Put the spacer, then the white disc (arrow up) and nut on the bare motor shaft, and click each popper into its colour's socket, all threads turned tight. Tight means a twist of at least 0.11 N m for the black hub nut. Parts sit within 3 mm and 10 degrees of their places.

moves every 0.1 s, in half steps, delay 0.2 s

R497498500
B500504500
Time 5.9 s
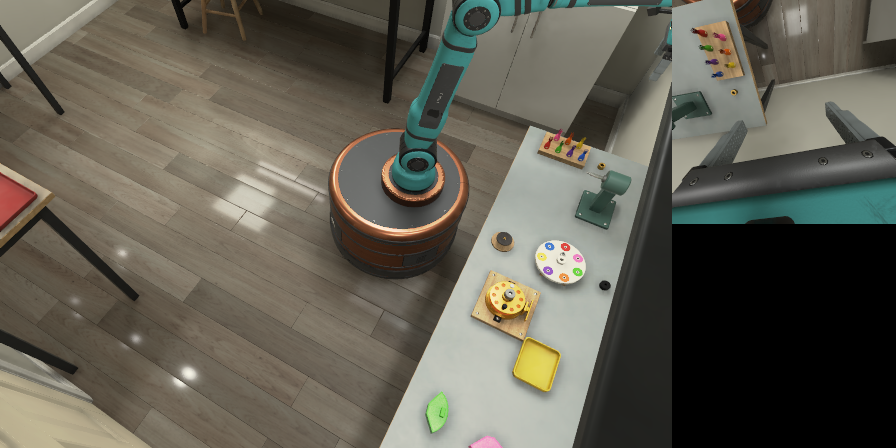C558 R724723516500600500545500589110

B500514500
B500529500
R500498503 B500544500
B500556499
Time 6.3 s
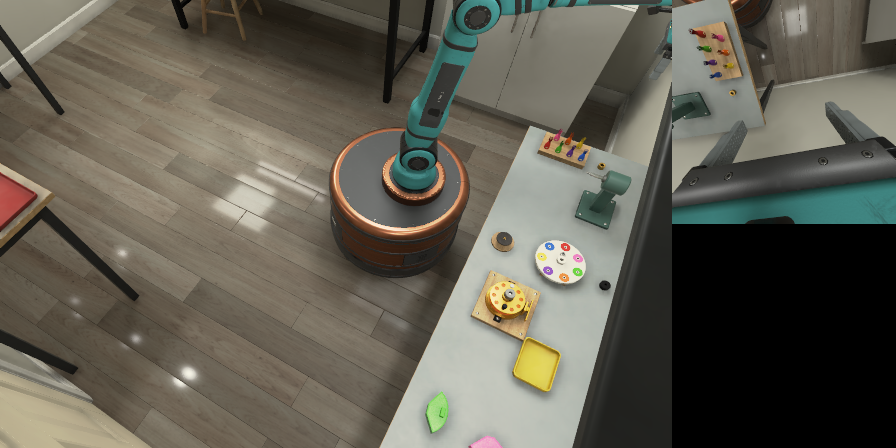C558 R726723520500600500545500589110

B500563499
B500566499
B500565500
B500561500
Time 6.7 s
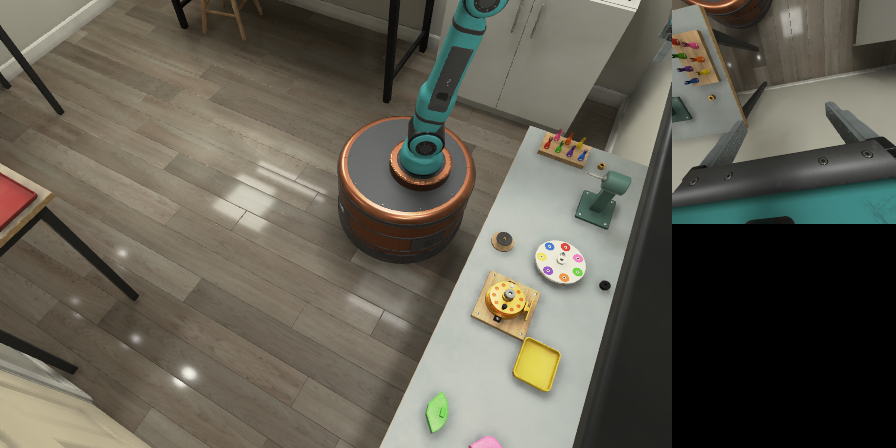C558 R739723544500600500545500589110

B500552500
B500540500
R495496496 B500526500
hold
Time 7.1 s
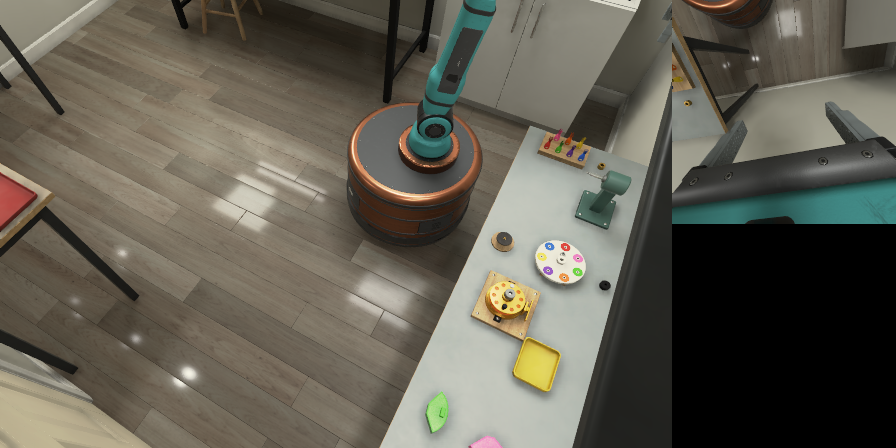C558 R748723562500600500545500589110

hold
hold
hold
hold
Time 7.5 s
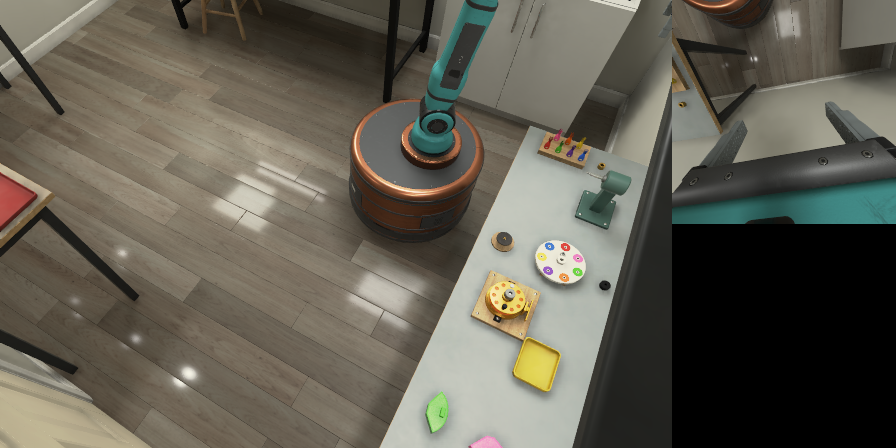C558 R748723563500600500545500589110

hold
hold
R497498498500500500460
R493502492500502500460
R488508483497506500460
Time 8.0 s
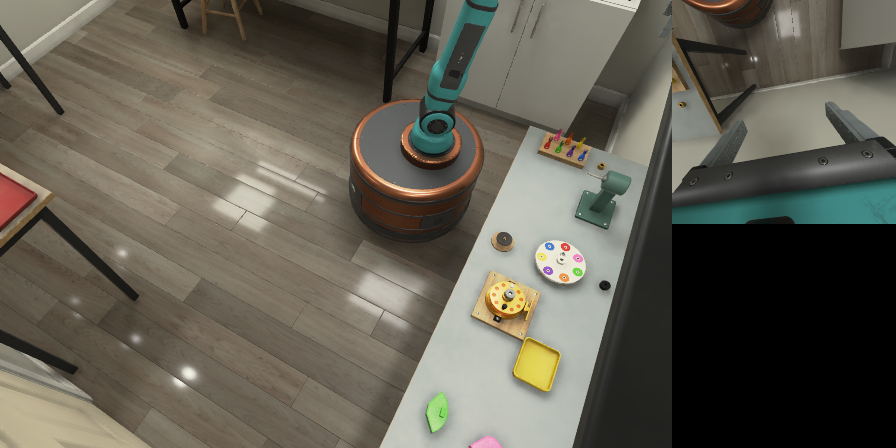C558 R748723563500600500545500589110

R477518464493516502460
R466530443487528500500
R455544415478542498500
R444554397470554496500
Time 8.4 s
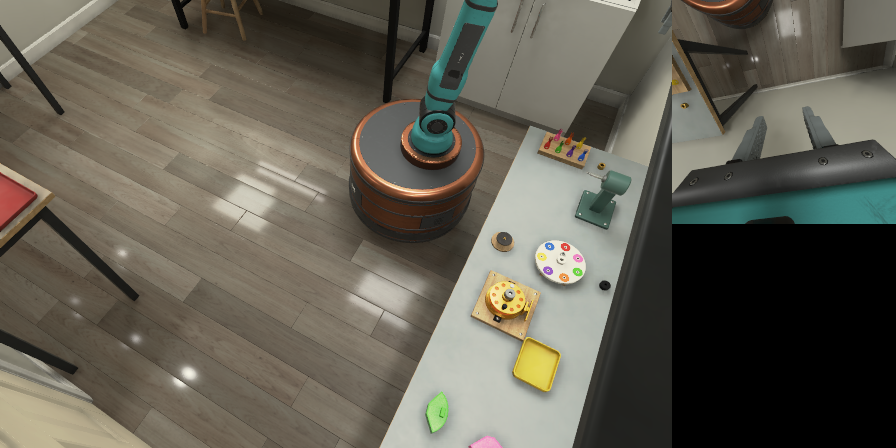C558 R746726559499600497551503586040

R438560382464562494500
R435564376461566492500
R433566372459566490500
R431566371456566488500
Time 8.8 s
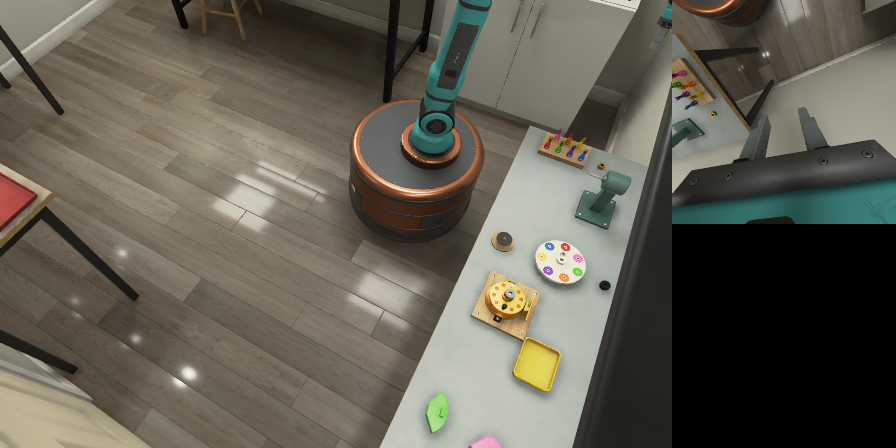C558 R737735542498598481574514566040

R431566371457564486500
R432566374457560484500
R432566374458556482500
R432568374458554482500
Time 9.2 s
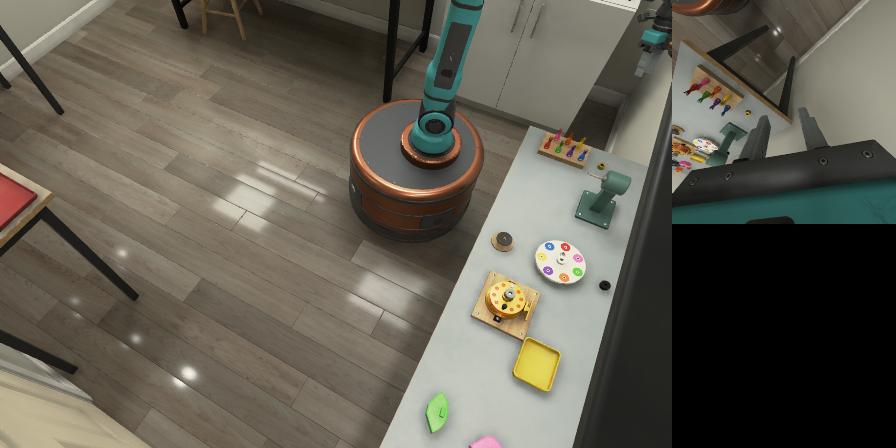C558 R727746522494592462593519532040

R433570375459552480500
R435570376459548480500
R437570380461544479500
R437570386464540481500
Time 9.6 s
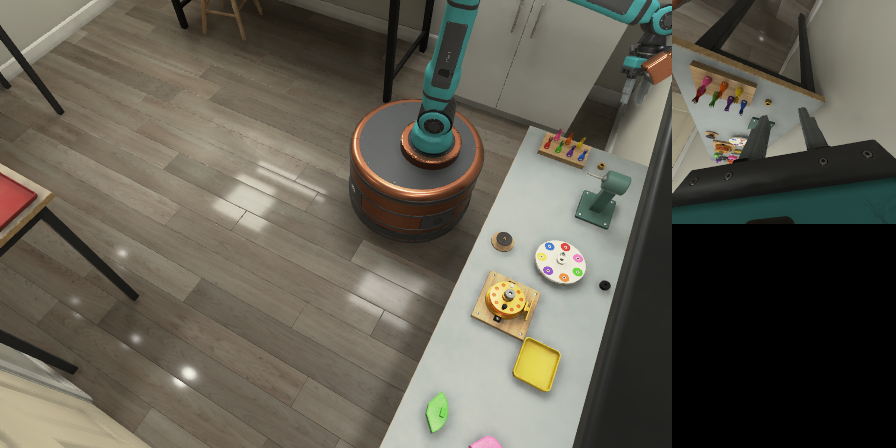C558 R718755506490584447599514505040

R444570397470534483500
R453566411474528487500
R464558430483520492500
R473548450490514497500
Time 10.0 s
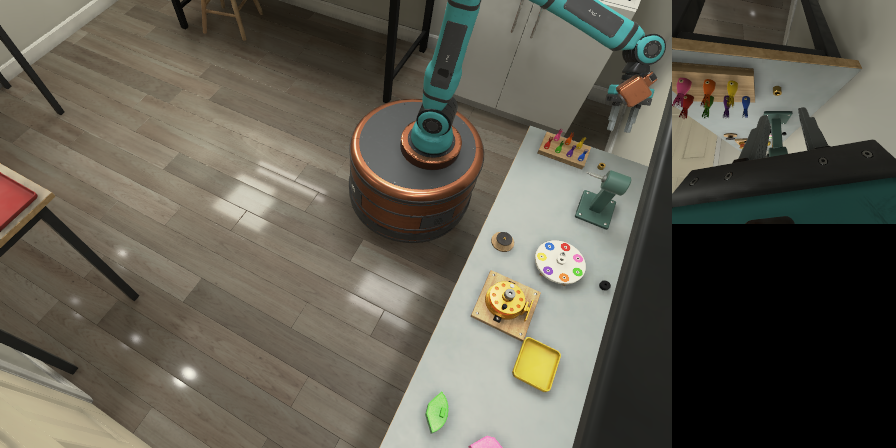C558 R708768486485574434598502480040

R482534468
R489522481497504500500
R495512491
hold
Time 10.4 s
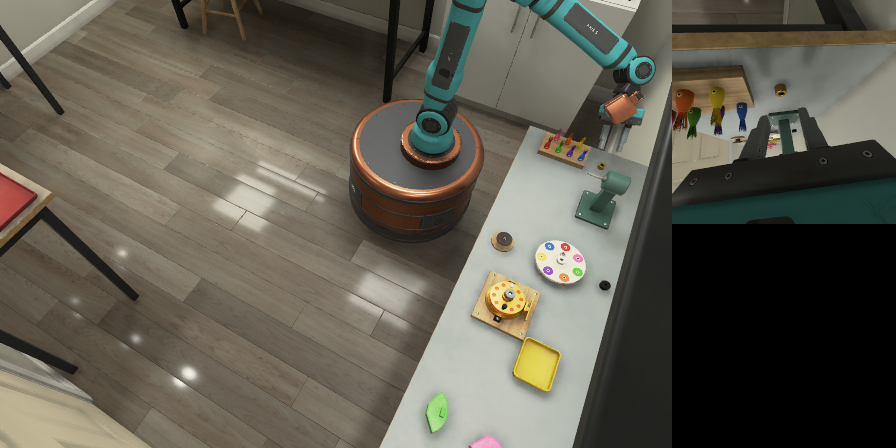C558 R704775480482571432597500474040

hold
R499498502
hold
hold
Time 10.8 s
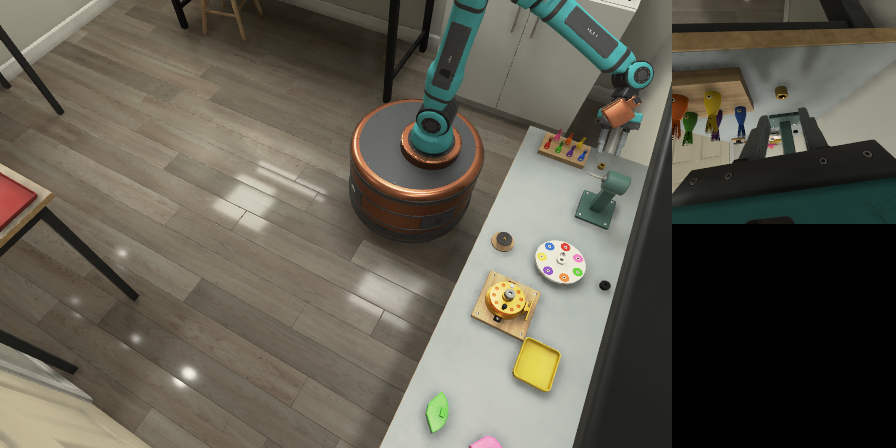C558 R704775479482571432597500474040

hold
hold
R499496502
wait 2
R497504498
R495512493
R496528486
R495540481
R495546478
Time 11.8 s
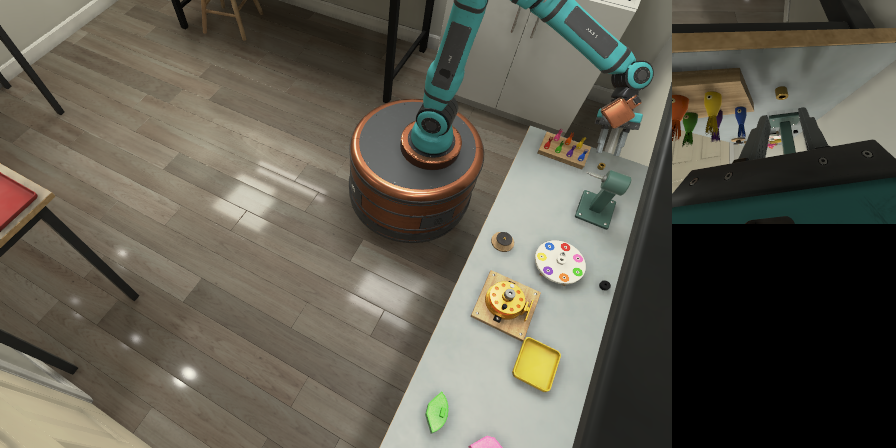C558 R704777479482571432597500474040

R495544481
R494532488500502500500
R496520492
R497510498
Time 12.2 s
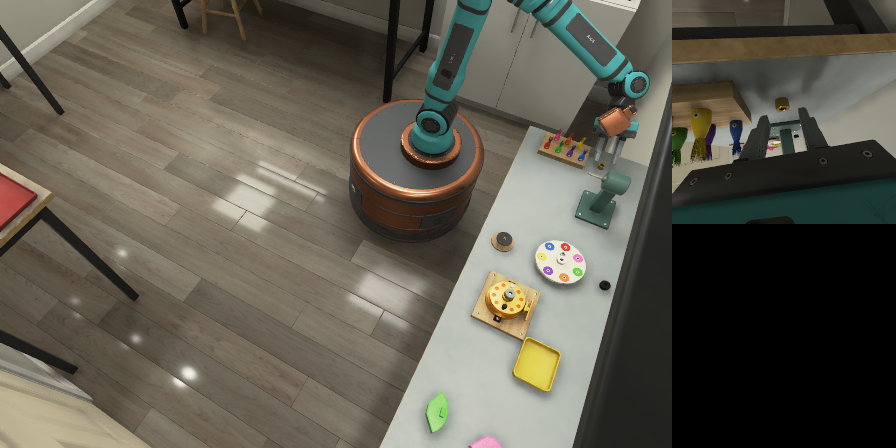C558 R703783476481571432596500474040

hold
hold
R499498502500500500460
hold
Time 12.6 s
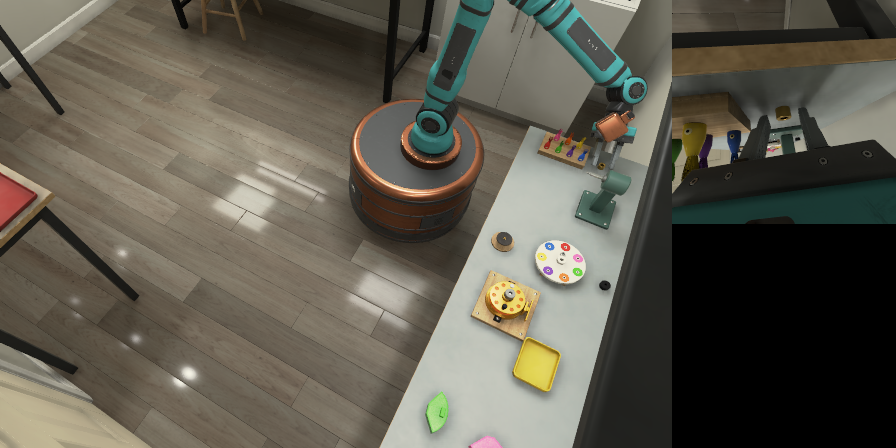C558 R703786475481571432596500473040

hold
hold
hold
hold
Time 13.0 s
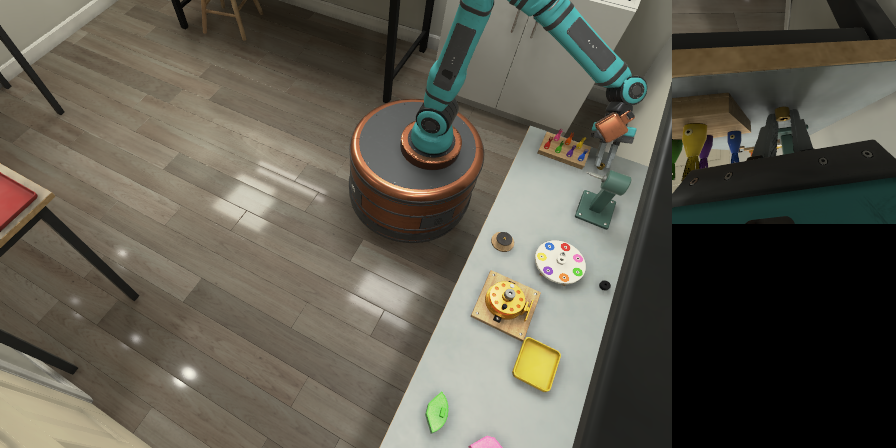C558 R703786475481571432596500473018

R499492502
R497486500500500497500
R496472499502504488500
R490458497505510478500
R479444494513518462500
R466436491520528447500
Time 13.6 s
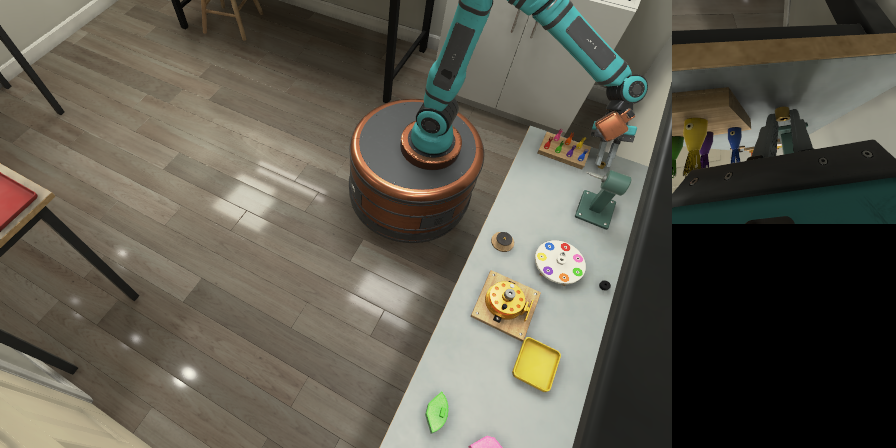C558 R703783475483572433596496471018

R451432484526538432500
R439434480530546421500
R429438474530552414500
R422442469527556412500
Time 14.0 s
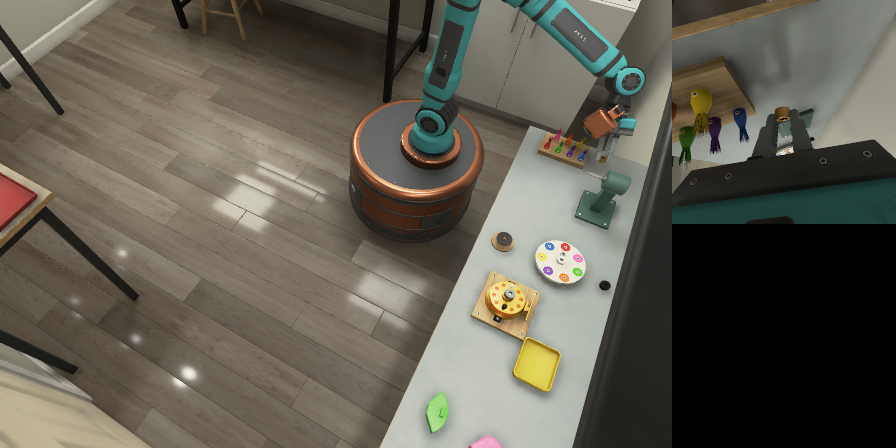C558 R696773473497583444584471453018

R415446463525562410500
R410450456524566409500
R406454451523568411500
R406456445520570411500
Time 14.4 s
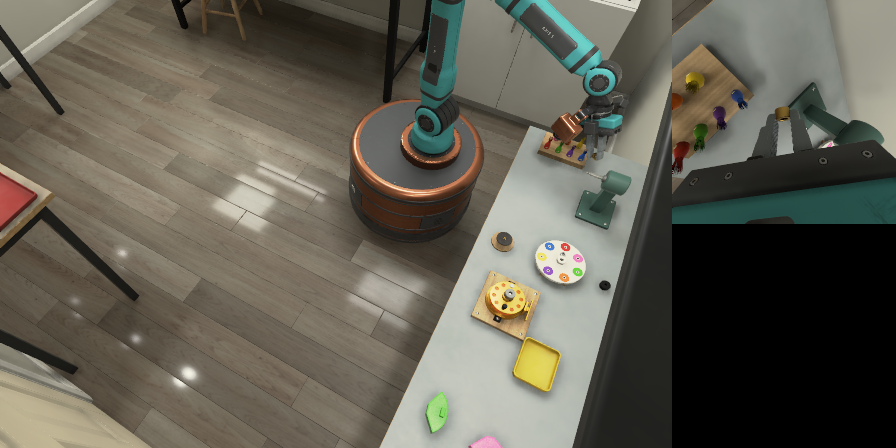C558 R682764466525585453537447424018

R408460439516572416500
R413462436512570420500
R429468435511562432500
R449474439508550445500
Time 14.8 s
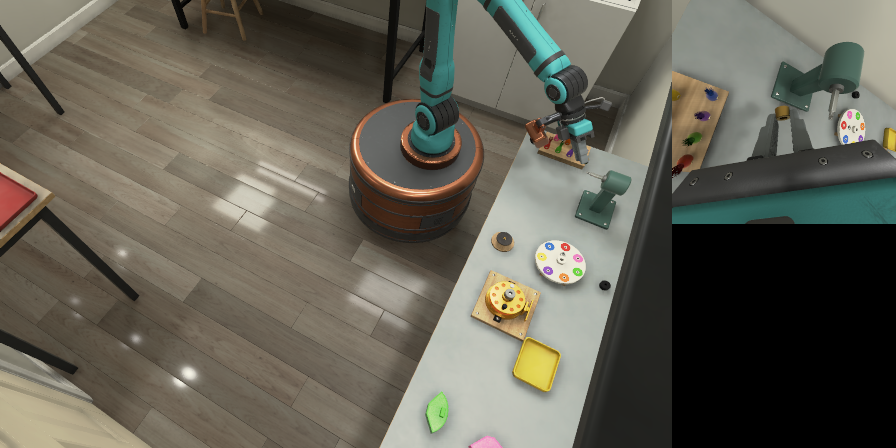C558 R670759458542575449488449415018

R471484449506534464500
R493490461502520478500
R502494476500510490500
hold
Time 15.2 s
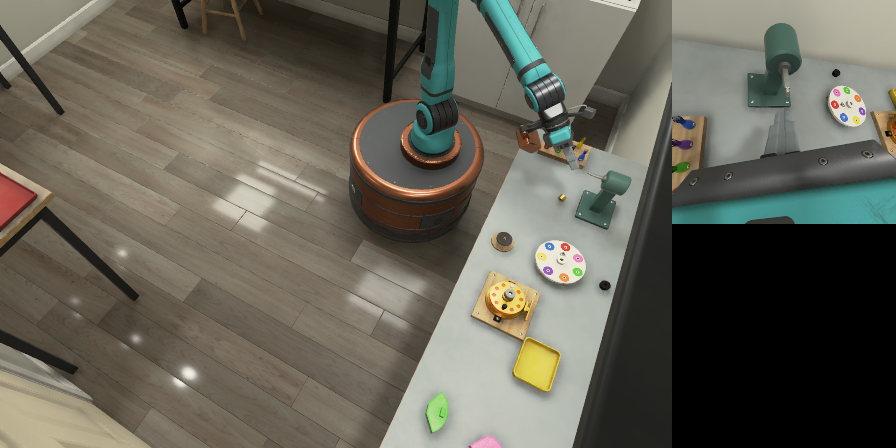C558 R664756449547565441456459420000

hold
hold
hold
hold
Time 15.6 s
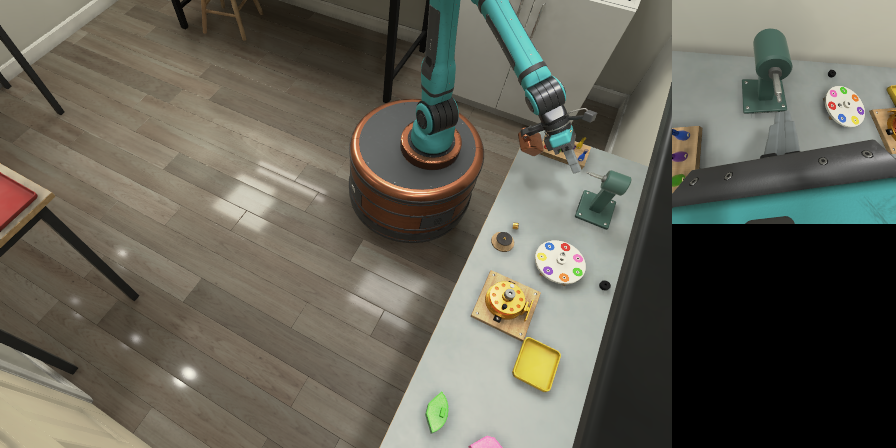C558 R664756448547565440455459421000

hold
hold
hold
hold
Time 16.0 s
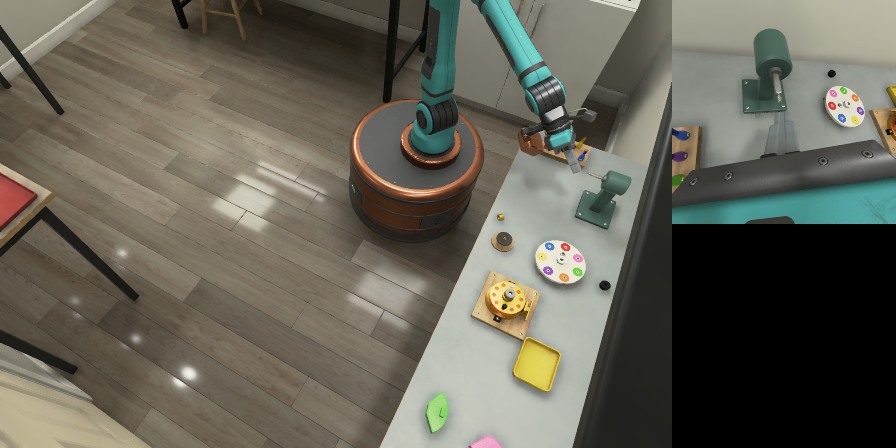C558 R664756448547565440455459421000

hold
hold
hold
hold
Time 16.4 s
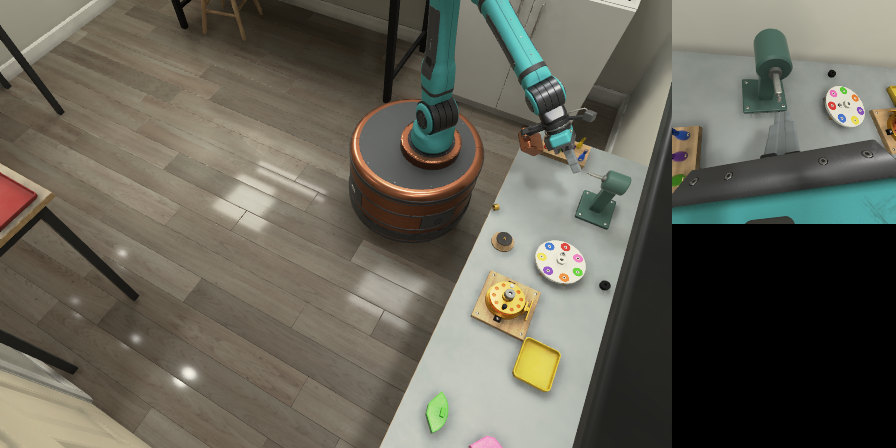C558 R664756448547565440455459421000

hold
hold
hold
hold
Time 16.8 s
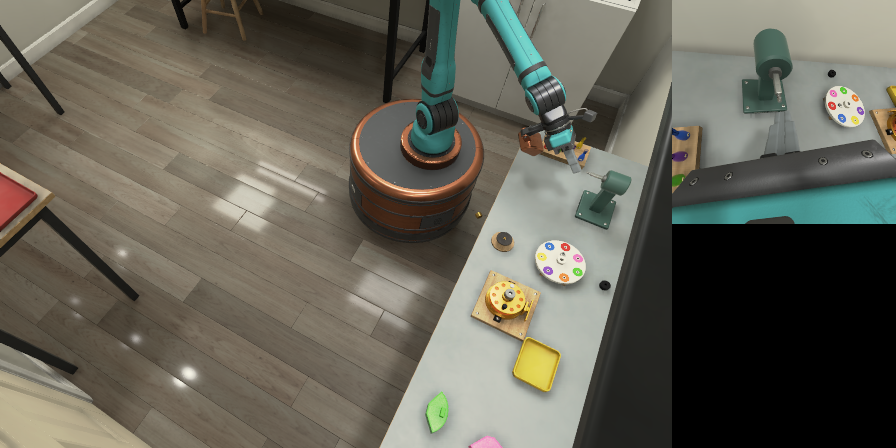C558 R664756448547565440455459421000

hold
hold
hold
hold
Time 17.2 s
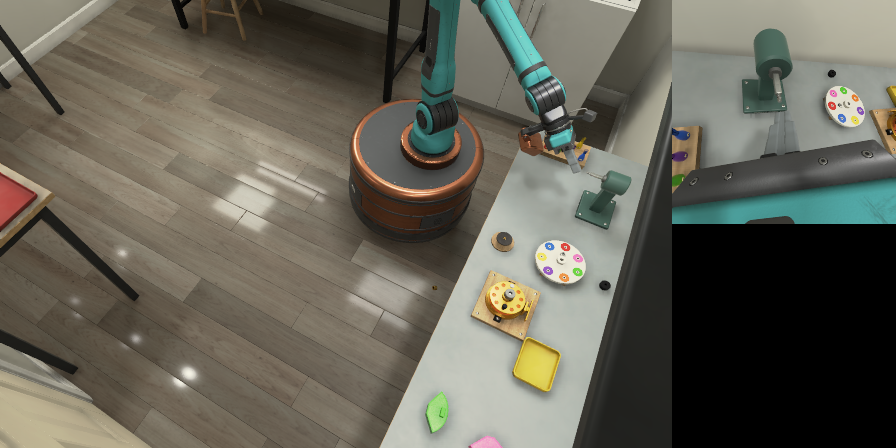C558 R664756448547565440455459421000

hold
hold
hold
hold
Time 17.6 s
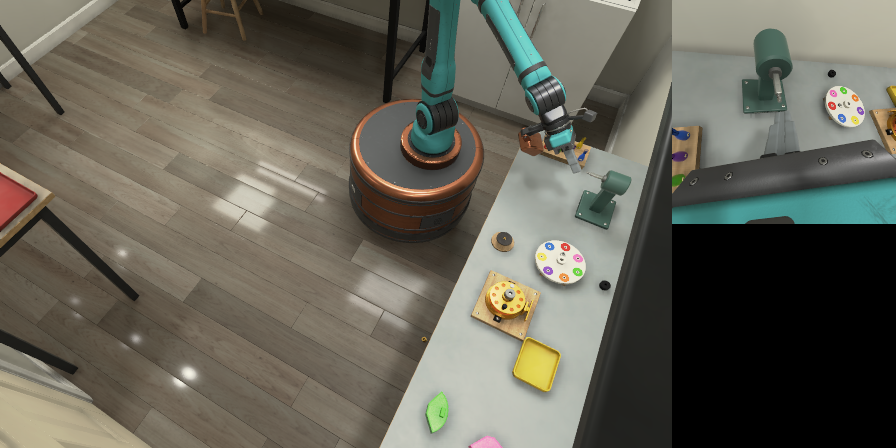C558 R664756448547565440455459421000

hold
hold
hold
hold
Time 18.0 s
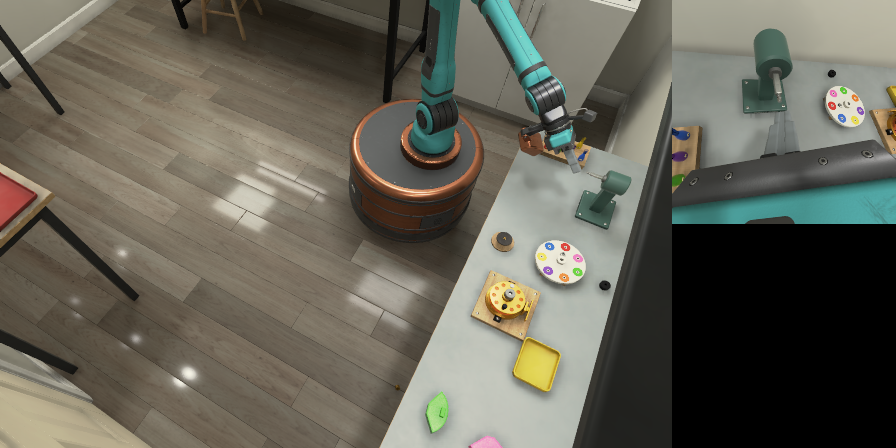C558 R664756448547565440455459421000

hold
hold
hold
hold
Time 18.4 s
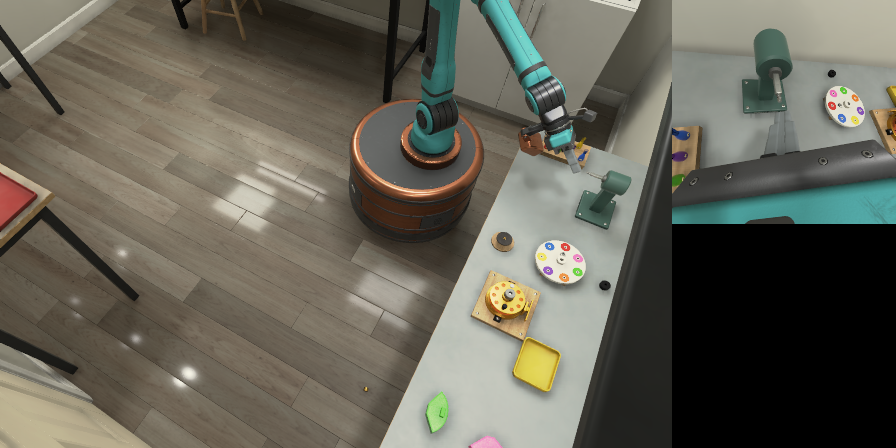C558 R664756448547565440455459421000

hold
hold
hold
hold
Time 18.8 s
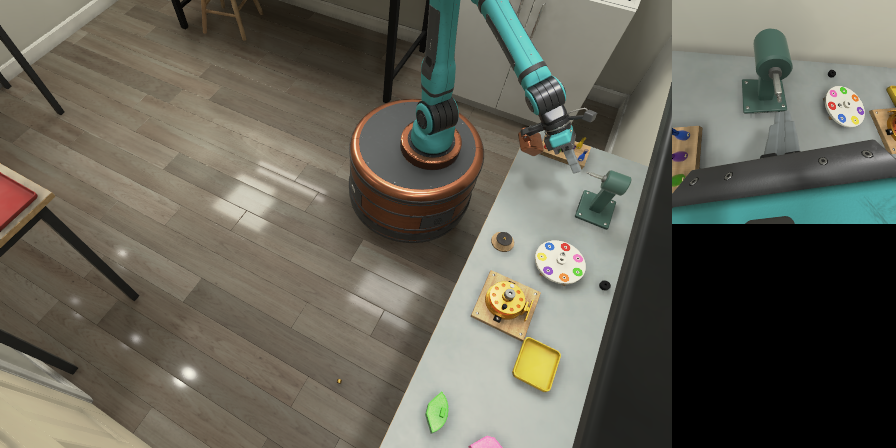C558 R664756448547565440455459421000

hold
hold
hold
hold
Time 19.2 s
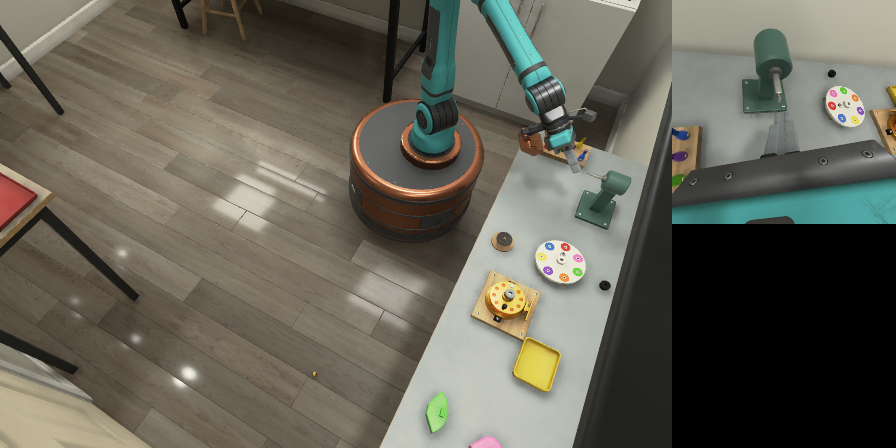C558 R664756448547565440455459421000

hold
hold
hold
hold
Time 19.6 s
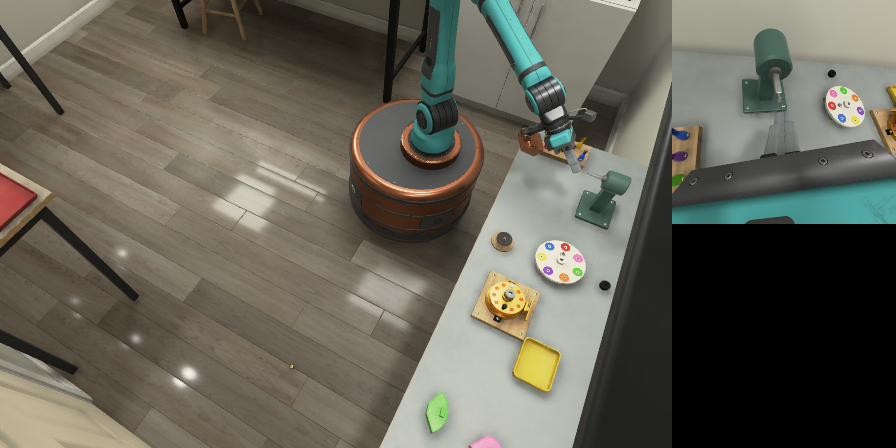C558 R664756448547565440455459421000

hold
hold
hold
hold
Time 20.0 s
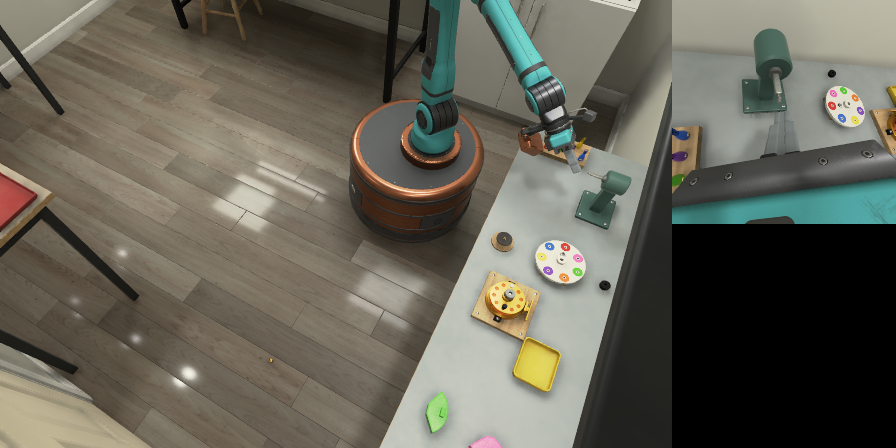C558 R664756448547565440455459421000

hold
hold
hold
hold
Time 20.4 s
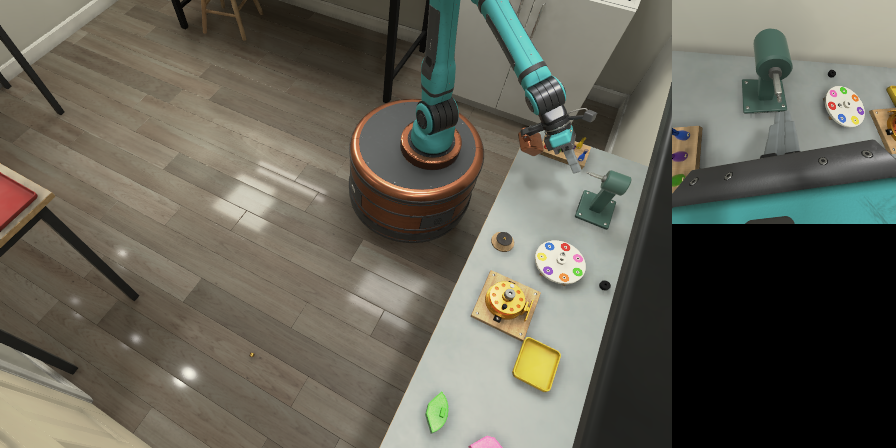C558 R664756448547565440455459421000

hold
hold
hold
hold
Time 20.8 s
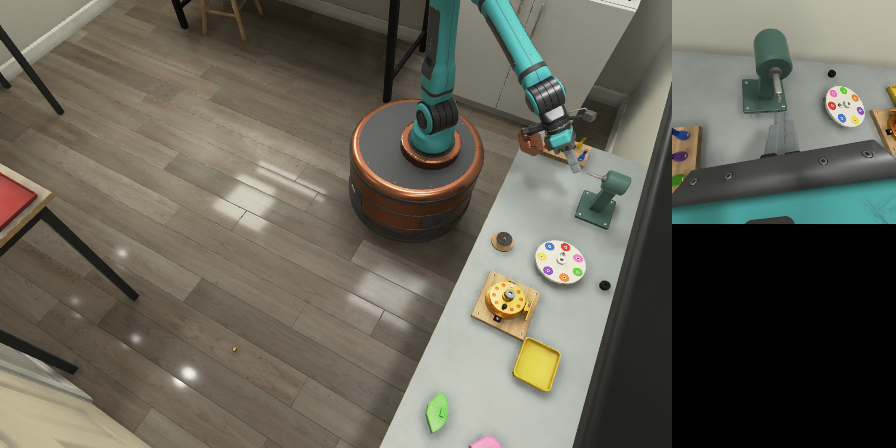C558 R664756448547565440455459421000

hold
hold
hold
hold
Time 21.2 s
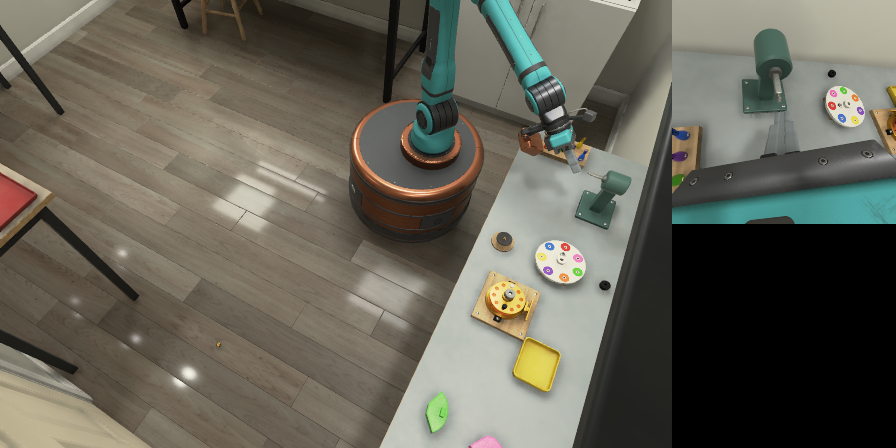C558 R664756448547565440455459421000

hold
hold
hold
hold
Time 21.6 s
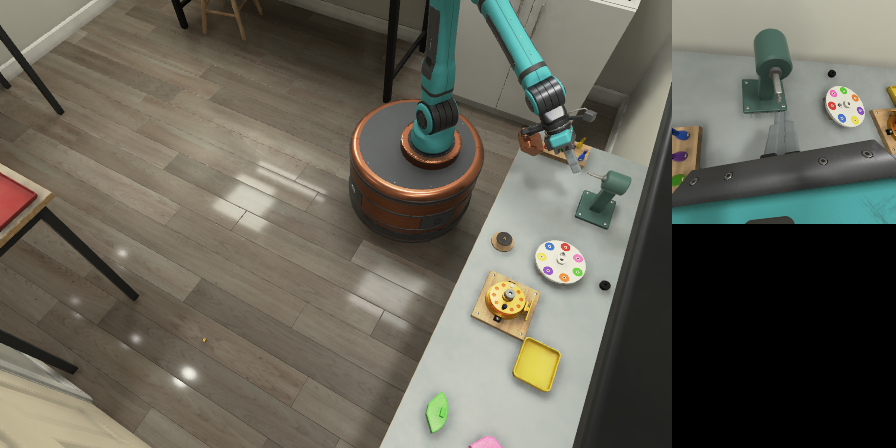C558 R664756448547565440455459421000

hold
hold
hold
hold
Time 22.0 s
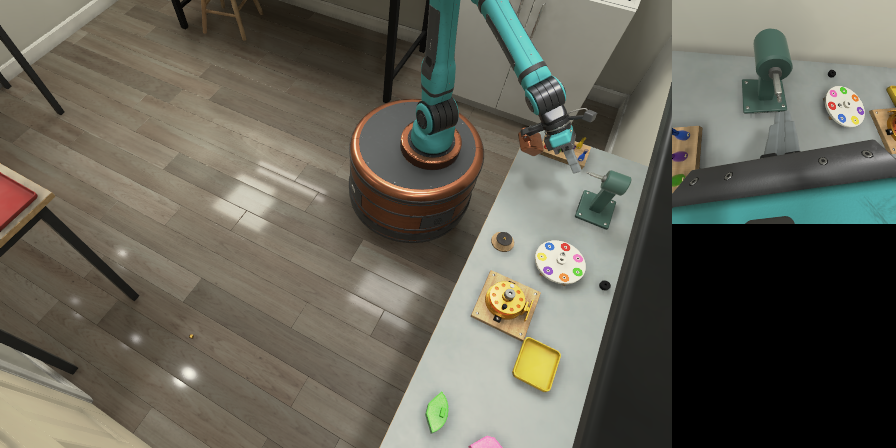C558 R664756448547565440455459421000

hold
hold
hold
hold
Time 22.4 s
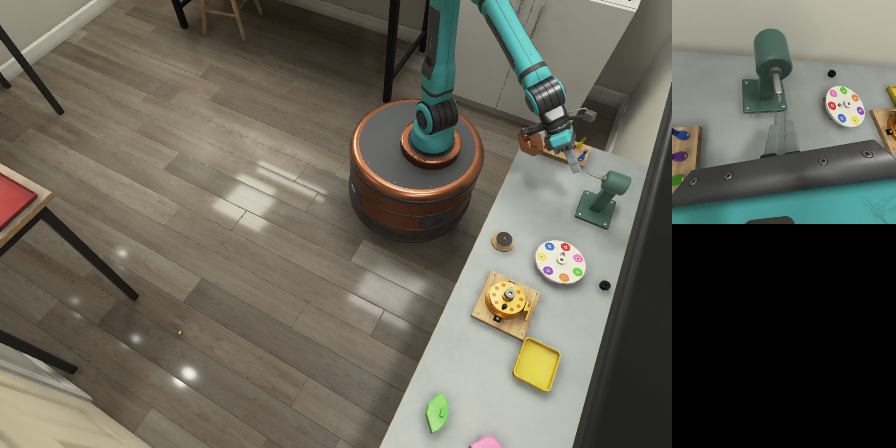C558 R664756448547565440455459421000

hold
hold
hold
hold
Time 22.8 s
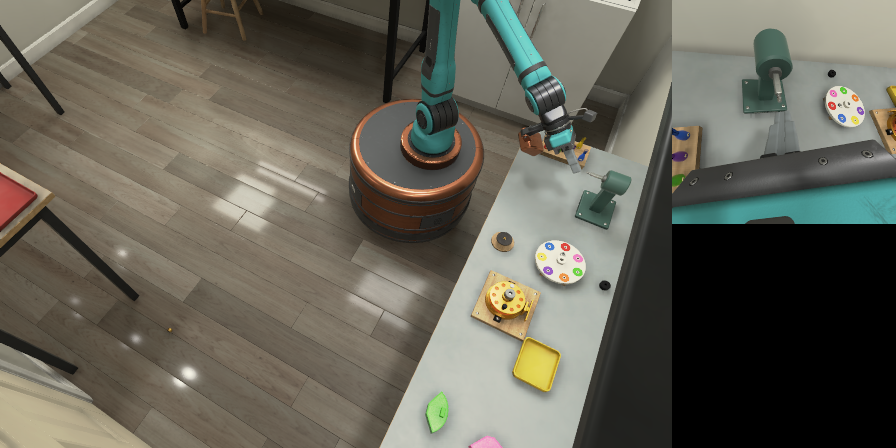C558 R664756448547565440455459421000

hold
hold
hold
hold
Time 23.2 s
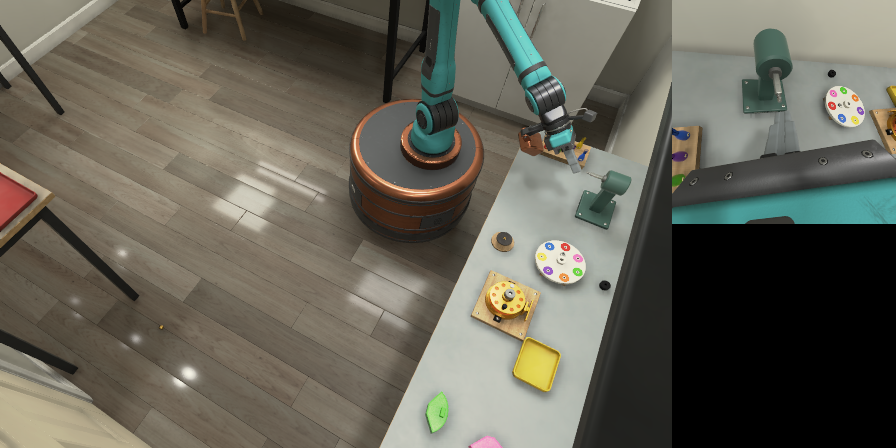C558 R664756448547565440455459421000

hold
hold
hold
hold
